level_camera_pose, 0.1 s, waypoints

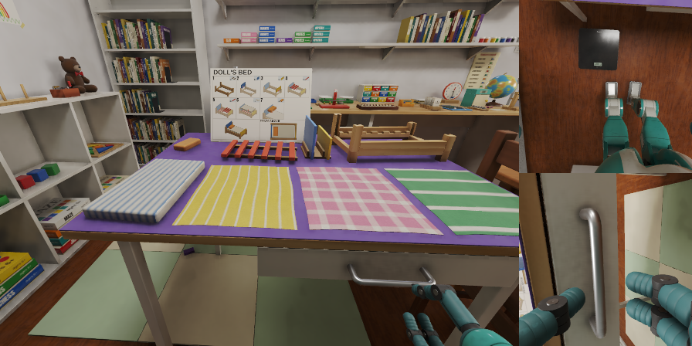R 255 340 214, 4 38 92, -1 92 -38, 31, tips 0 -24 145, 12 23 147, -12 23 147. L -140 -89 157, 0 100 0, 100 0 -5, 126, tips 0 75 145, 12 -74 147, -12 -74 147. Base. Head 3 26. Camera 1064, 0 43 90, 100 0 0
R564585304504538592499592462031t500500500i500500500m500500500 L465478289500600500600500495126t500500500i500500500m500500500 B500500500 E500500

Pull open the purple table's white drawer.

R564586306504539592499592461032t500499501i500501500m500501500 E499500
